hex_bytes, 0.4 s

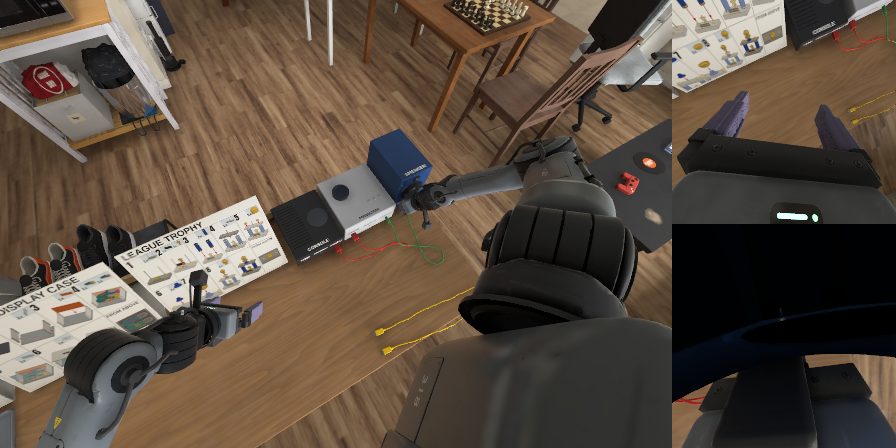R 269 934 533, -19 92 35, 88 0 48, 9. L -229 644 105, 12 90 41, 99 -7 -12, 94. Base. Camera 980, 0 90 44, 100 0 0

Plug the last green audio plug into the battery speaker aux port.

76E8047F47F37FB7F5B7F8008008008008008000008037FE802
